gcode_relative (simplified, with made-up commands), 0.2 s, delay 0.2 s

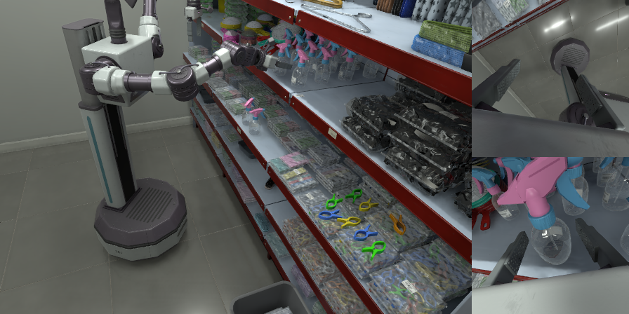R 721 209 1136, 58 75 -31, 79 -61 0, 86. L 251 349 1166, 0 0 -100, 0 -100 0, 104. Camera 879 -1138 1592, -20 78 -59, 96 28 4

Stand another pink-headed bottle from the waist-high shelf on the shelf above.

T1 G91 G1 X-6.2 Y-7.8 Z0.5 A0.0 B0.0 C0.0 S86.6
